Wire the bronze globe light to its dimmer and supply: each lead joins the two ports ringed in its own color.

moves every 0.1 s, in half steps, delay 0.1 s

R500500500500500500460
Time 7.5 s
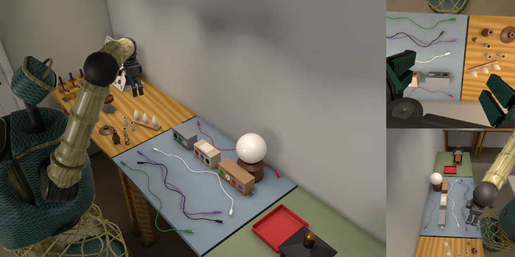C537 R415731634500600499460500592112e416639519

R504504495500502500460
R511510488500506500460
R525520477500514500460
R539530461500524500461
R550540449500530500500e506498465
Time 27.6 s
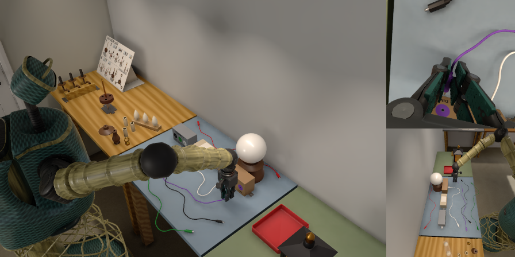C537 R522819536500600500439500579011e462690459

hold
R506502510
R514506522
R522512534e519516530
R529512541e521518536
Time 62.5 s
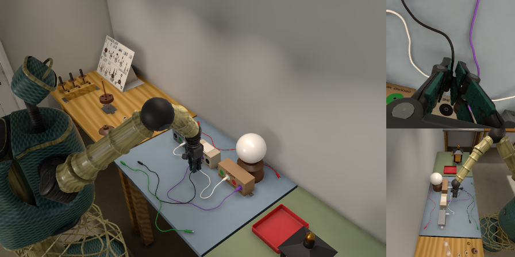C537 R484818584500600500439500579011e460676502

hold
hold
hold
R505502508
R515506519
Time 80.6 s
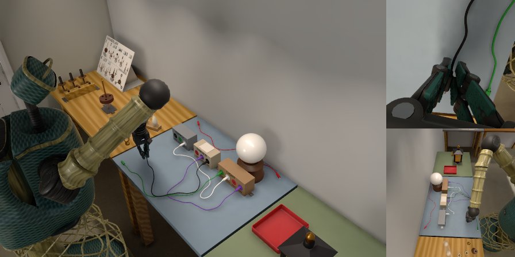C537 R417818615500600500410500457011e455677536

R521486525500538500500e488488508
R525488527500538500500e489490509
R525490527500538500500e489492512
R526492529502538499500e488492515
R524492530502536499500e489494516
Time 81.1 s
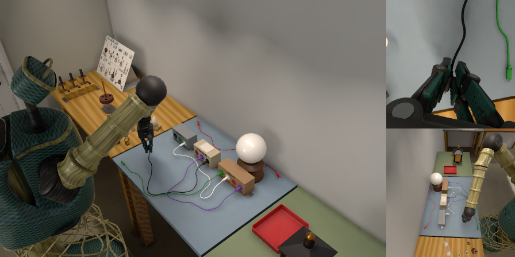C537 R423814623500600500400500495011e451674539

R524492530500536500500e489496516
R526492529500538500500e488496518
R525494527500538500500e488496518
R523496528502538499500e487496520
R523498528502536499500
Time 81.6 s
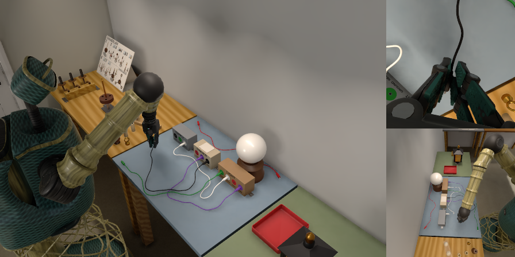C537 R429813630500600500404500526011e449673543

R525502527500536500500
R522506526500538500500
R521512525500538500500
R520514523502538499500
R519518521502538499500e491508530
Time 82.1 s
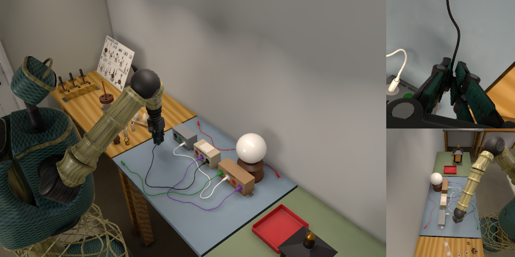C537 R436815637500600500421500561011e444673551

R519518521500536500500
R516518518500530500500
R513514516500524500500
R505508508502514499500
hold
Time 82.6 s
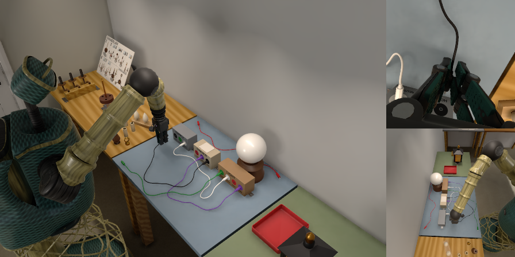C537 R440819642500600500438500579011e443675557

R500500500500500500500
R500498500
hold
R500500500
R507502507
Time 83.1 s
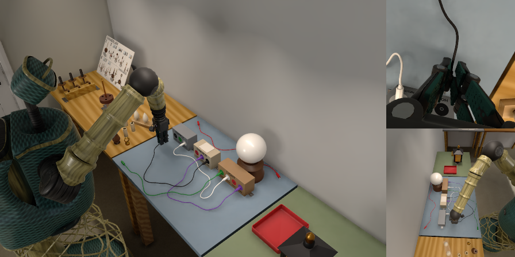C537 R440819642500600500438500579011e443675557

R515506516
R526510529
R533512536
R529510531
R524504523e512522507
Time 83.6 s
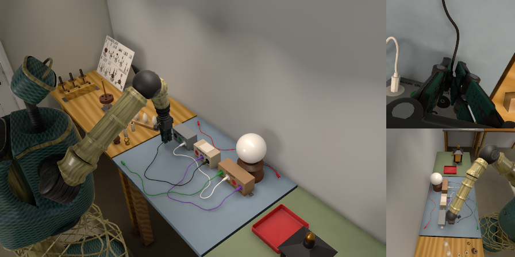C537 R446821649500600500438500579011e445682561

R517500515
R515500512
R515500512
R516498514
R519498514
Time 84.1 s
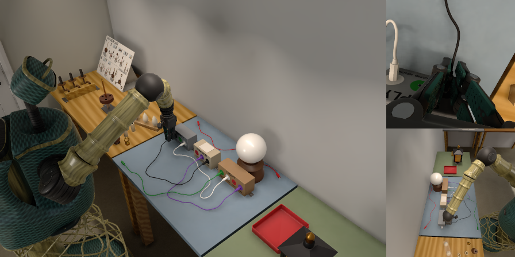C537 R450821652499600499438500579011e447685562

R520498516
hold
R515500512
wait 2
R505500504
R497500499
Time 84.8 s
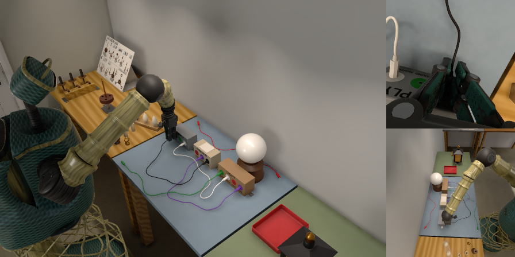C537 R450821653499600499438500579011e448686562

R496500498
R496498498
R496498498
hold
R496498498500500500523
hold
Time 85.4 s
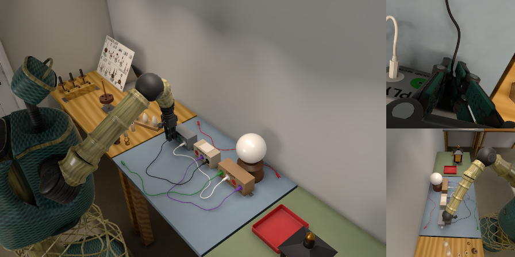C537 R450822652500600500438500579011e447684562

hold
hold
R500498500
R496488498
R491474494500496500500e499486484
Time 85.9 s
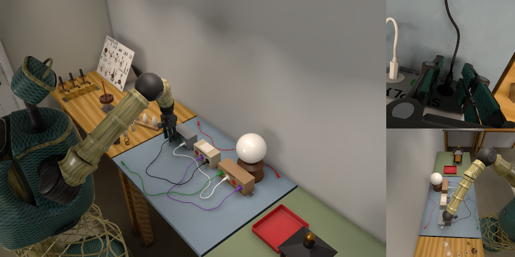C537 R450821652500600500438500579034e446684562

R481460486500484500500e502478473
R471456478500472500500e503474465
R463464472500464500500e503476465
R457474470500462500500e503480467
R452486469498462501500e503486475
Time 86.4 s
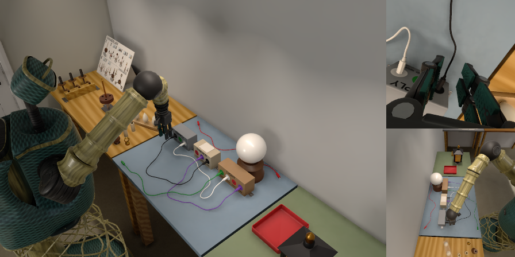C537 R442811646500600501421500561034e446677553

R448496467498460501500e503488479
R445500466500460500500e503490482
R444500465500460500500e503490482
R444500465498460501500e501492483
R444500465498460501500e502494484
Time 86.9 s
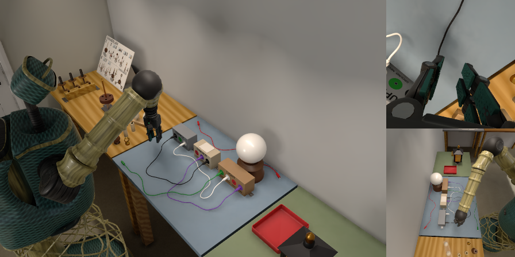C537 R427810637500600500404500527034e446674548

R444500465500462500500e502494484
R444500465500462500500e501494487
R442500466498460501500e501496490
R444500465498460501500e500496493
R444500465500462500500e500496493
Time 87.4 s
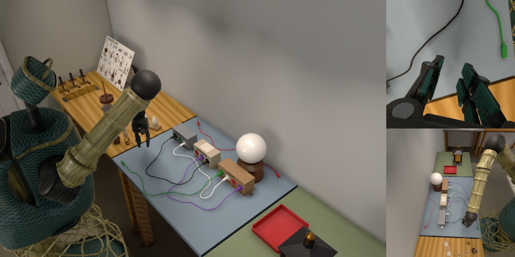C537 R412810627500600500400500491034e446672545

R444500465500462500500
R445504466498460501500
R447510470498460501500
R450518470500460500500e504508509
R453522471500460500500
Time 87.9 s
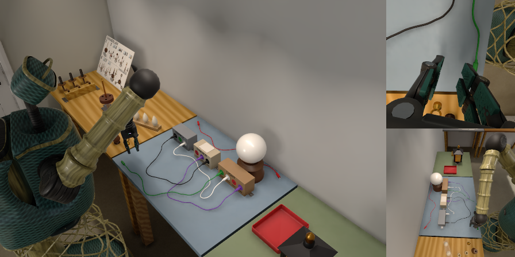C537 R398812618500600500411501455034e445671545

R456528472498462501500
R460532476498462501500
R469530482500470500500
R479522485500478500500e504514517
R487510491
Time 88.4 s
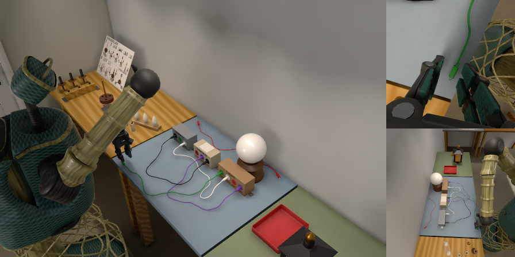C537 R389820612500600500428500431034e445674552

hold
R500500500500500500500
hold
R500502500500500500489
R499508498500508500500
R497518495500516500500
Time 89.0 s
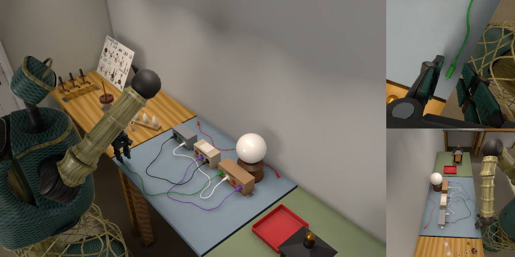C537 R388820611500600500429500430027e445675553

R496530493500522500500
R496538493500522500500
R497536495500516500500
R498530497e499516520
R500520500e503514512
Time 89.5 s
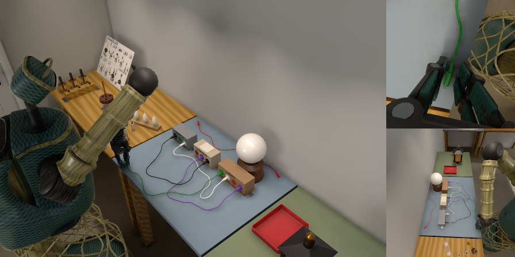C537 R387829610500600500418500443023e442677560

R500514500
hold
R500506500500500500477
hold
hold
